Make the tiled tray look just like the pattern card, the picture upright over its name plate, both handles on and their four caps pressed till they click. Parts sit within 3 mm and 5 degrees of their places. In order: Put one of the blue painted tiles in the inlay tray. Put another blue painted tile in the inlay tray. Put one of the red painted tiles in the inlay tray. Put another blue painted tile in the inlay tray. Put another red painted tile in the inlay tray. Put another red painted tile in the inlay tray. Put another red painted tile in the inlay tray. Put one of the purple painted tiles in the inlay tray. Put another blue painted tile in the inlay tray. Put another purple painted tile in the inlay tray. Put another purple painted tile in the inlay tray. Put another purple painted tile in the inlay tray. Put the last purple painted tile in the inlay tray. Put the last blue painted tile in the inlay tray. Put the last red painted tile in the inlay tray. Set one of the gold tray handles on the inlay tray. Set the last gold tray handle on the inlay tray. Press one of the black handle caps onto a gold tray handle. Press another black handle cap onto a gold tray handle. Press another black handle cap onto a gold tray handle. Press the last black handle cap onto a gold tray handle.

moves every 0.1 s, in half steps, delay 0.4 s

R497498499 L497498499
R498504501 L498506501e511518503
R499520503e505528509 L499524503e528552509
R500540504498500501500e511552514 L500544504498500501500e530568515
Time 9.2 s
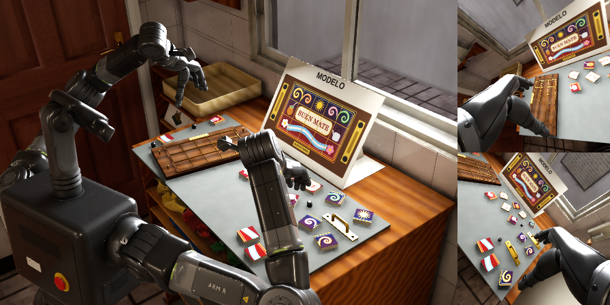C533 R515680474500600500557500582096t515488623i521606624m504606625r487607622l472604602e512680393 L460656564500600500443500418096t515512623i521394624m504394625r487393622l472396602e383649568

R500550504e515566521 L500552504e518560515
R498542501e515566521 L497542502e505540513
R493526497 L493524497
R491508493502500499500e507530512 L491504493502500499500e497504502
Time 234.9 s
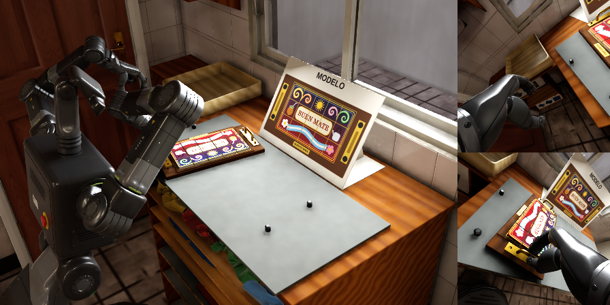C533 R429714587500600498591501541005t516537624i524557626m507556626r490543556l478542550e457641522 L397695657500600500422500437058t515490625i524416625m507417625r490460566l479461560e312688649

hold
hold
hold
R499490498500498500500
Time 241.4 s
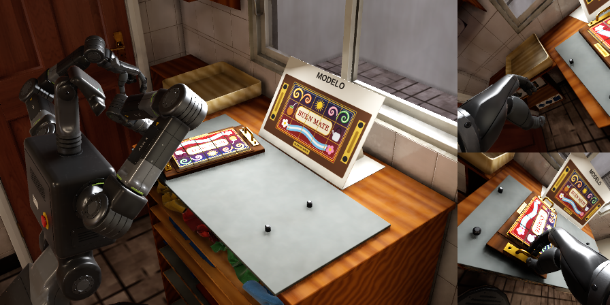C533 R428717587500600499592500538010t516535624i524559625m506559626r490543556l478542550e459645525 L397695657500600500422500437058t515490625i524416625m507417625r490460566l479461560e312688649

R501492495r500498505 L502500492500504500500t500497500i500505500m500505500
R508478486r500499504l500499504 L507506480500510500500t500491500i500511500m500510500
R520466472l500500502 L514518461500520500500t500489500i500512500m500512500
R539460451502502499500r500500502 L524528439500534500500t500490500i500505500m500505500
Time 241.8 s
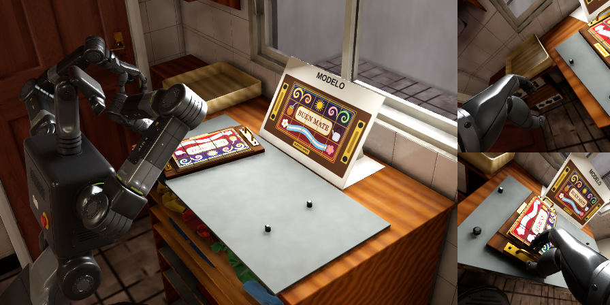C533 R428717587500600499592500538024t515528624i524566625m506566625r490542560l478540555e459645525 L397695657500600500422500437058t515490625i524416625m507417625r490460566l479461560e312688649

R555464432 L535538421500544500500t500496500i500504500m500504500
R569470417500504500500 L541546408500552500500t500500499i499500500m500501500
R577476407 L543552404500554500500t500497499i500503500m500504499r500500499l500500499
R580480404500504500500 L540552406499554498500t500499500i500501500m500501500l500501500
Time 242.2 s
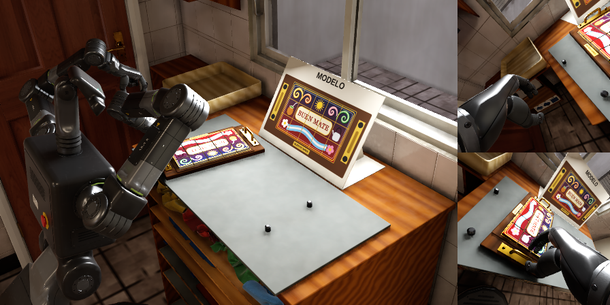C533 R431713584501600499592500538025t515527624i524566625m506567625r490541565l478539559e460644521 L399698652500600500416500445039t515481625i524427625m507427625r490460566l479461560e312688649

R580480404500504500500 L534550417499548498500t500498500m500501500
R579480402500506500500e528530367 L530550429499542498500t500493499i500503499m499503499r500499498l500500499
R579480402e514534364 L525546443499532498500t500499500i500501500m499500500r500500501l500499500
R579482402499504498500 L515538463500520500500m500499500r500500501
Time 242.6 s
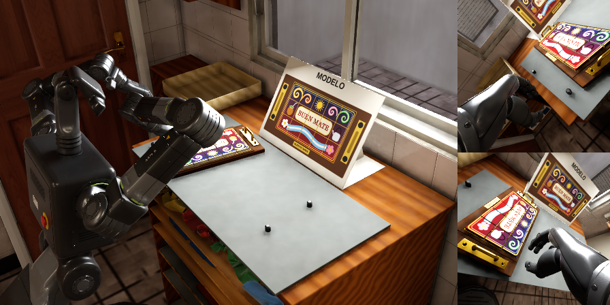C533 R445707567500600500593500536025t515527624i524566625m506567625r490540566l478539559e470644501 L408708634499600500402499479033t515477624i524429625m507430625r490460566l479461559e314688650

R580482404499504498500 L507526480500510500500i500499501l500500501
R581482401500506500500 L502512492t500502500
R581480401
R580480404500504500500e472568394 L499498498
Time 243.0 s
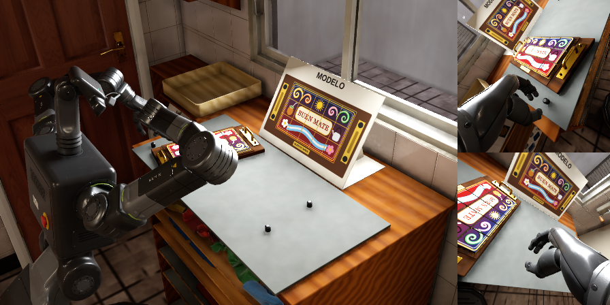C533 R462704547500600500594500534025t515527624i524566625m506567625r490540566l478539559e477650473 L413718621500600500400500506028t515474624i524431625m506431625r490460565l478461559e319689652

R580482404499504498500e464564405
R578482405499504498500
R577482407499504498500
R571484416500504500500
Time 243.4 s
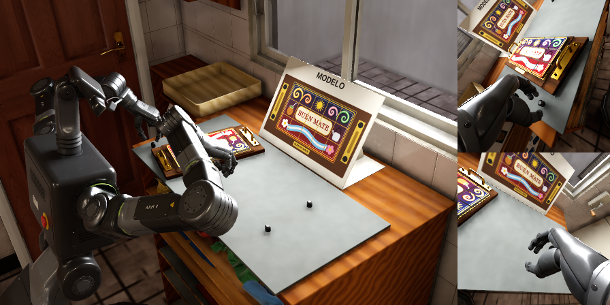C533 R479700527500600501595500531025t515527624i524566625m506567625r490540566l478539559e476664447 L414721619500600500400500508031t515476624i524430626m506430625r490460566l478461560e320689653

R559486427500504500500
R541488448 L498498501
R524492470499502498500
R511494487
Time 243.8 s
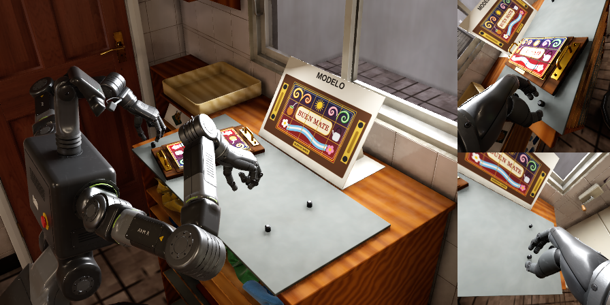C533 R493697510500600500596500528025t515527624i524566625m506567625r490540566l478539559e468677429 L414721619500600500400500508032t515476624i524430626m506430625r490460566l478461560e320689653

hold
R498498501
hold
hold
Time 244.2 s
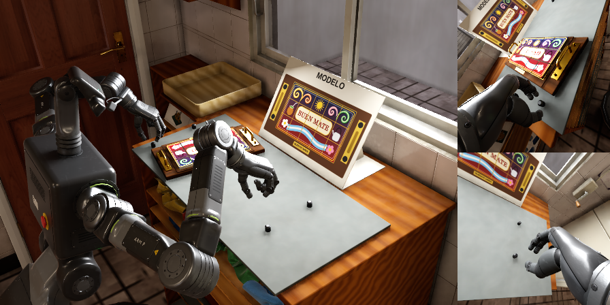C533 R503695499500600501596500526025t515527624i524566625m506567625r490540566l478539559e465684424 L414721619500600500400500508032t515476624i524430626m506430625r490460566l478461560e320689653

hold
R498498501
R498498504
hold
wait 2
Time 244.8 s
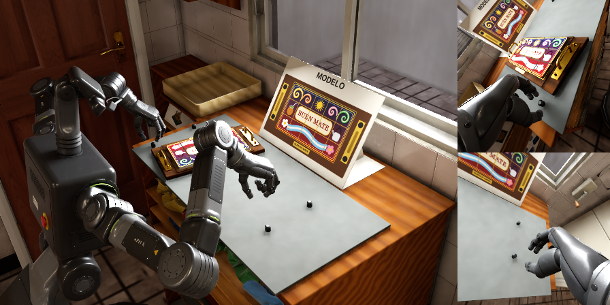C533 R503695498500600500597500526025t515527624i524566625m506567625r490540566l478539559e464684423 L414721619500600500400500508032t515476624i524430626m506430625r490460566l478461560e320689653

L502508496500502500500i500501499
L508518493t500495499i500504499m500502499r500500499l501500499
L506526494t500498500i500501500m500502500r500499500l501500500
L503524498499500498500t500498500i500501500m500501500
L500514500t500494499i499502500m500503500r500500498l500500498
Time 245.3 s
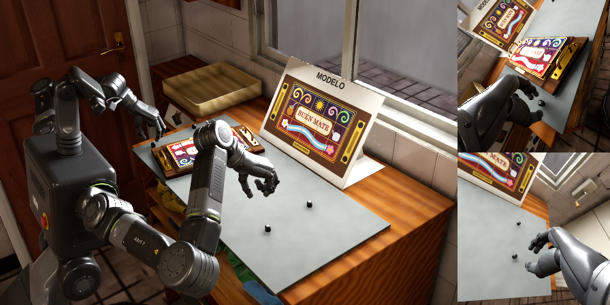C533 R503695499500600500597500526025t515527624i524566625m506567625r490540566l478539559e465683424 L414721619500600500400500508032t515476624i524430626m506430625r490460566l478461560e320689653

Lt500501500i500499500m500500501r500501500l500501500
Lt500502501l500500501
Lr500500501l500500501
hold
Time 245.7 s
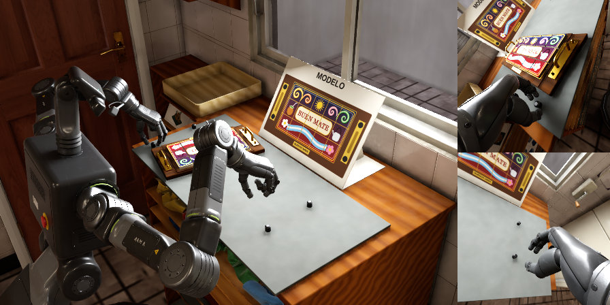C533 R503695499500600500597500526025t515527624i524566625m506567625r490540566l478539559e465683424 L415726618500600500400500509027t515474624i524432625m506431625r490459566l479461560e321690653

hold
hold
L498500501
hold
hold
L500498500
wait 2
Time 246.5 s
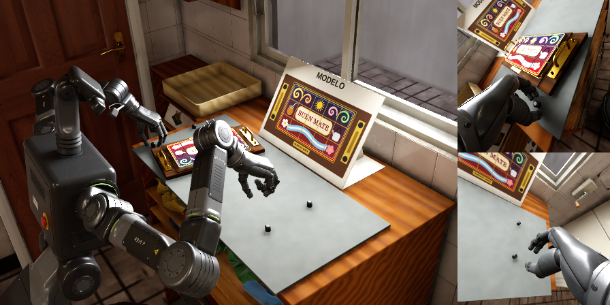C533 R503695499500600500597500526025t515527624i524566625m506567625r490540566l478539559e465683424 L415726618500600500400500509028t515475625i524431625m506432626r490460566l479461559e320690653

Lt500494500i500504500m500506500
L498496501
Lt500494499i500504500m500506499e502490499
Lt500495499i500504500m500506499
Lt500496500i500504500m500506500
Li500505500
Lt500497500i500505500m500505500
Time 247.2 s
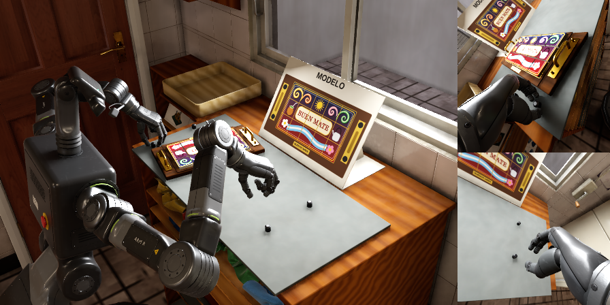C533 R503695499500600500597500526025t515527624i524566625m506567625r490540566l478539559e465683424 L415726618500600500400500509021t515471625i524434625m506436626r490460566l479461559e320690653

Lt500501500i500503500m500501500
Lt500495499i499501500m500502499
Lt501490497i499502499m500503498r500500497l500500498
Ll501500497
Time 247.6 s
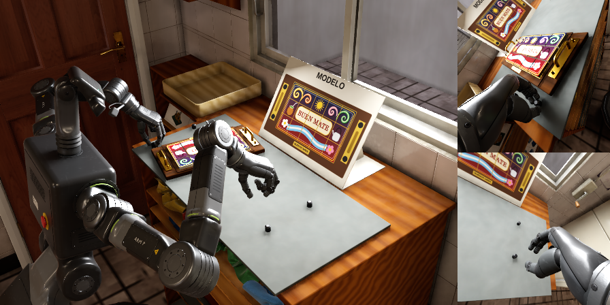C533 R503695499500600500597500526025t515527624i524566625m506567625r490540566l478539559e465683424 L415726619500600500400500509011t515466625i524439625m506442626r490460566l479461559e320690653

L499496498t501490497i499505498m499504498r500500497
L501478497m499505498r500500497l501499497
L502456492t500492498i499506498r500500497
L512436474m500504499r500500497l500500498
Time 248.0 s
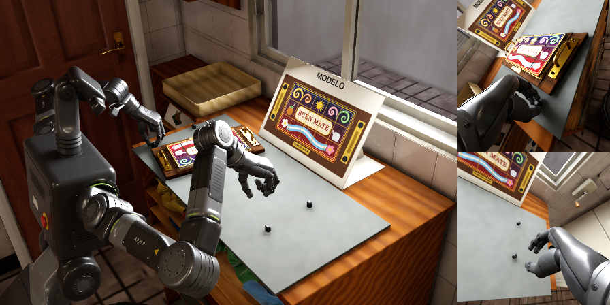C533 R503695499500600500597500526025t515527624i524566625m506567625r490540566l478539559e465683424 L415726619500600500400500509010t515466625i524440626m506444625r490460566l479461559e320690653

Re501500502 L521430450501500502500m500502499r500500497l500500498e560454511
L532454425e584448513
L537488413500502500500m500502499r500499498l500499498e593456507
L528516430e570476505
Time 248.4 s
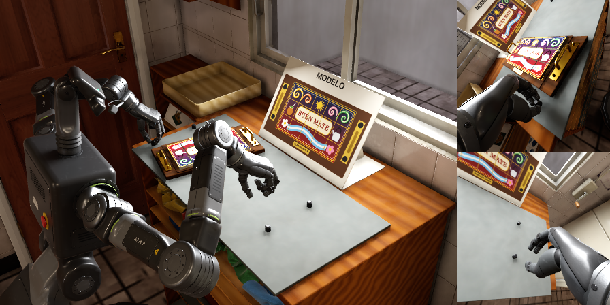C533 R503695499500600500597500526025t515527624i524566625m506567625r490540566l478539559e465683424 L416722618500600500400500509007t515464624i524439626m506446625r491460561l479460555e321689653

L516526460
L502520485r499499499l500499499
L498508497
hold
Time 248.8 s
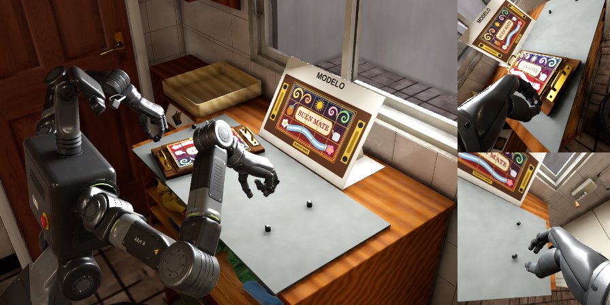C533 R503695499500600500597500526025t515527624i524566625m506567625r490540566l478539559e465683424 L422713604500600500400500509007t515464624i524440625m506445625r491460558l479460553e337680655

Lr500499499
hold
L498500501
L497502502
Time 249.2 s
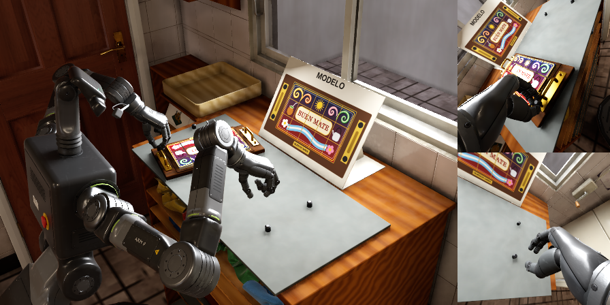C533 R503695499500600500597500526025t515527624i524566625m506567625r490540566l478539559e465684424 L424717599500600500400500510007t515464624i524440625m506445625r490459557l478459552e342679656

L497506502
L497508502
L498510501
L498510501
L498508501
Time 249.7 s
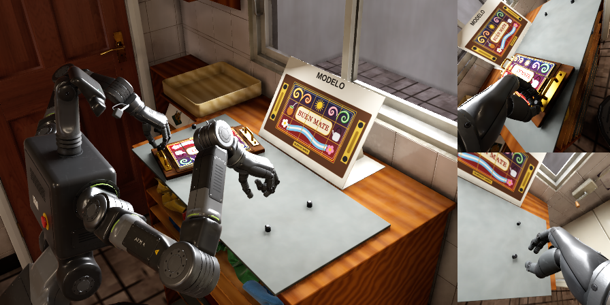C533 R503695499500600500597500526025t515527624i524566625m506567625r490540566l478539559e465684424 L424717599500600500400500510007t515464624i524440625m506445625r490458556l478458551e342679656

hold
Lt501493498m500501500r500499500
hold
hold
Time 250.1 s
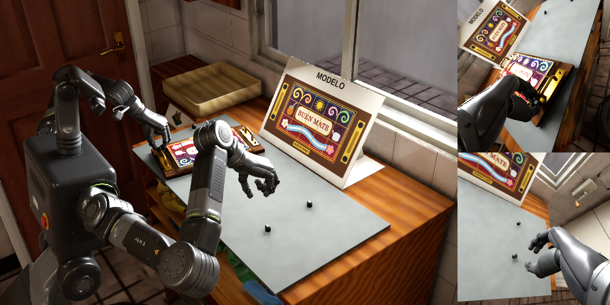C533 R503695499500600500597500526025t515527624i524566625m506567625r490540566l478539559e465684424 L424720600500600500400500510007t515464624i524440625m506445625r490458556l478458551e342680656

L499500498t502488496i499508497m500504498r500500501l500500501
L499504498t503482493i498511496m500507496
L499510498t503481493m500507497l501500500
L499514498t504479492i498512496m500507497r499500499l500500499
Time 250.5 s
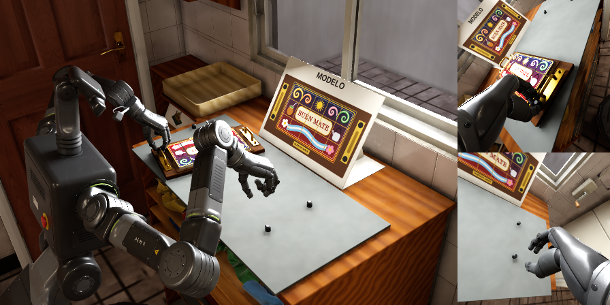C533 R503695499500600500597500526025t515527624i524566625m506567625r490540566l478539559e465684424 L424720600500600500400500510007t515465624i524440625m506445625r490458556l478458551e342680656

L499516498t504478491
L499516498501500502500i498512496r500499499
L499514498m500504498
hold
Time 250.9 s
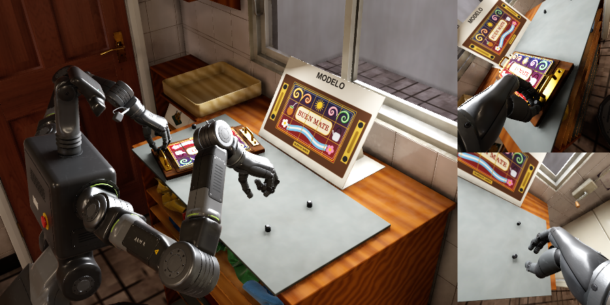C533 R503695499500600500597500526025t515527624i524566625m506567625r490540566l478539559e465684424 L424721600500600500400500510005t514464624i524440625m506446624r490457557l478458552e342681656

hold
hold
L501504497i497512495m499503499
L501496497
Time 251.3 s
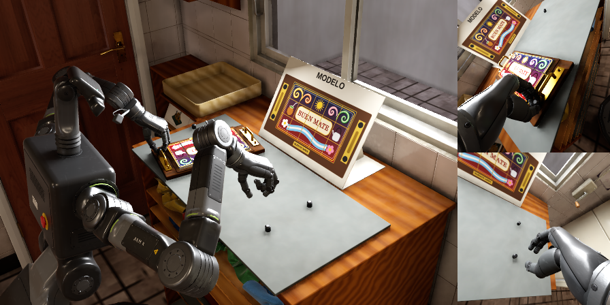C533 R503695499500600500597500526025t515527624i524566625m506567625r490540566l478539559e465683424 L424722600501600500400501510003t514463624i525441625m506449623r490457556l478458551e342681656

L501496497
hold
hold
L499496498t505483494i498510497m500502499
L499494498t502494498i499503499m500501499
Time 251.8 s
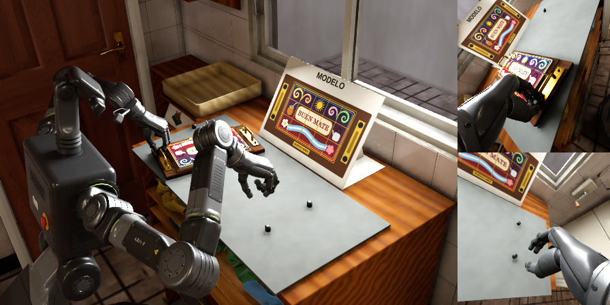C533 R503695499500600500597500526025t515527624i524566625m506567625r490540566l478539559e465684424 L424722600500600500400500510004t514463624i524441625m506448624r490457556l478458551e342681656

L499492498t500501500i500499500m500499500
L499490498t500501500m500499500
Lt500501500i500499500m500498500
L499494498t500501500i500498500m500498500
Lt500505500i500494500m500493500r500501501l500501501
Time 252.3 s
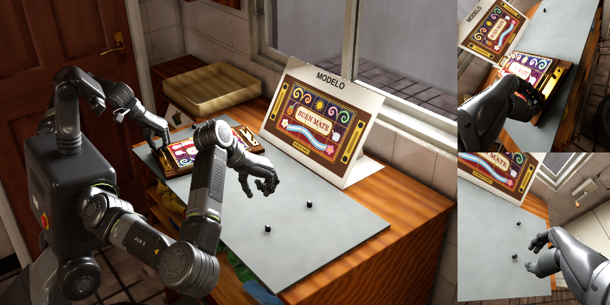C533 R503695499500600500597500526025t515527624i524566625m506567625r490540566l478539559e465684424 L423722600499600500400499510005t514464624i524440625m505448624r490457556l478458551e342681656

Lt501510500i500491500m500484500r500500503l500500503
Li499493500m501484500r500502506l500501503
Lt501505500i499498500m501492500r500501503l501503504
R498498501t500497500i500502500m500502500 L498496501t501501500m501499501r500503504l501502505
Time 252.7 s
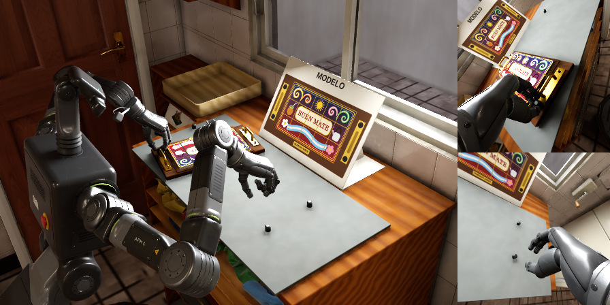C533 R503695499500600500597500526025t515527624i524566625m506567625r490540566l478539559e465684424 L424721600500600500400500510011t513467624i524438625m505445625r490457556l478458551e342681656

R510504508i500504500m500503500 L499480505r500501505
R526514520t500497500i500503500 L497460514500496500500l500499503
R547526532 L496442540500484500500r500500502
R564536545e522478529 L494434569500472500500r500500501
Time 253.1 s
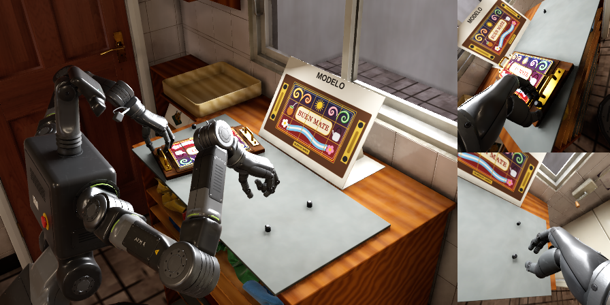C533 R503695499500600500597500526025t515527624i524566625m506567625r490540566l478539559e465684424 L424721599500600500400500510030t514476624i524431625m506430625r490459561l478461555e342680656

R578546556 L488438598499460498500
R585548561 L481448616500454500500e445498491
R585552561 L463454622500452500500
R582550556 L448456620500452500500
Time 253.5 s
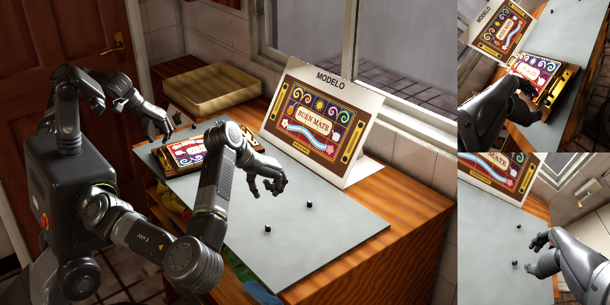C533 R510699504500600500596500526031t515524624i524570625m506570625r490540566l478539559e467682426 L423712605500600500400500503029t515475624i523432625m507431625r490460566l478461559e340679656

R571550549 L429460612502454499500
R560548541 L419462606503458501500
R541542529 L419470595501464502500
R524534516499502498500 L426478583500468500500
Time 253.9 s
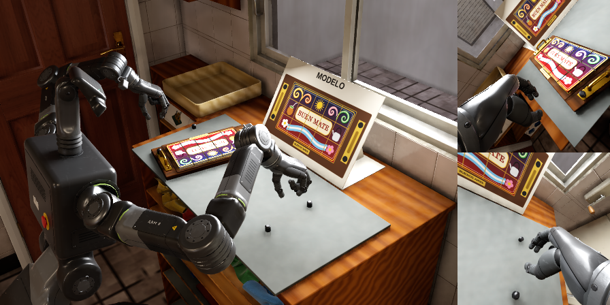C533 R527710516499600500596501526031t515524624i524570625m506570625r490540566l478539559e474678436 L418702628500600499404500471029t515475624i523432625m507431625r490460566l478461559e329679654

R510520506 L442492563503474501500
L462502541503484501500
L481504518501492502500
hold
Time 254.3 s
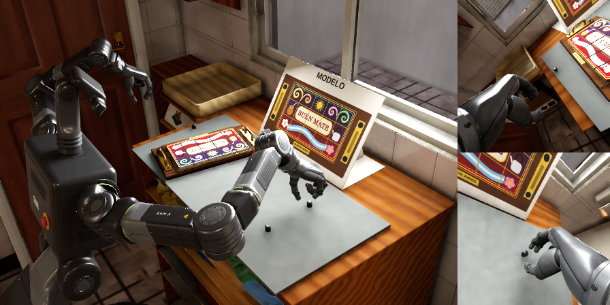C533 R538719523499600500597501526031t515524624i524570625m506570625r490540566l478539559e480678445 L403695649500600499416500446029t515475624i523432625m507431625r490460566l478461559e316685651

hold
hold
L499498498
hold
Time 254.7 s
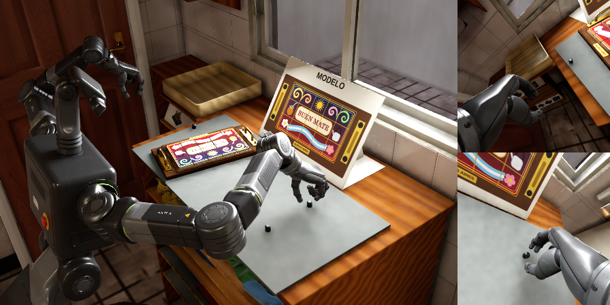C533 R539721524500600499597500525031t515524624i524570625m506570625r490540566l478539559e481679446 L396695656500600500422500437029t515475624i523432625m507431625r490460566l478461559e311688649

hold
hold
R498498497
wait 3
R503506505502498499500t500503500i500499500
R507516508t500507499i499497500m500498500r500500499l501500499
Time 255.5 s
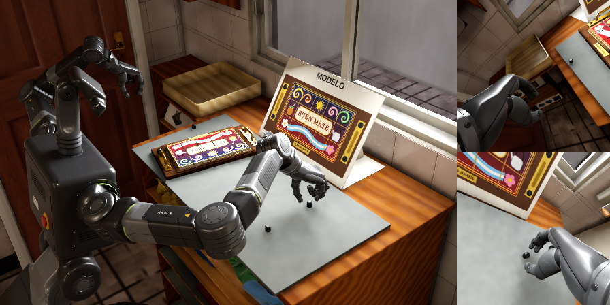C533 R539721524500600499597500525031t515524624i524570625m506570625r490540566l478539559e481679446 L396695656500600500422500437029t515475624i523432625m507431625r490460566l478461559e311688649

R506524506t500502500i500499500m500499500r501500500l501500500
R501522502t500499500r500499500
R499512498r500500501
hold
hold
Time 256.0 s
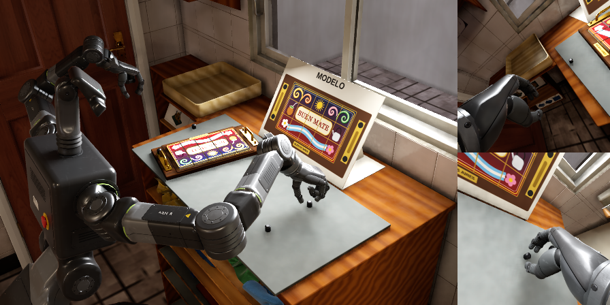C533 R540723525500600500596500526028t515526624i524569625m506569625r490540566l479539559e481680446 L396695656500600500422500437029t515475624i523432625m507431625r490460566l478461559e311688649

hold
Rt500502500i500497500m500498500
Rt500505500i500495500m500496500
Rm500496500
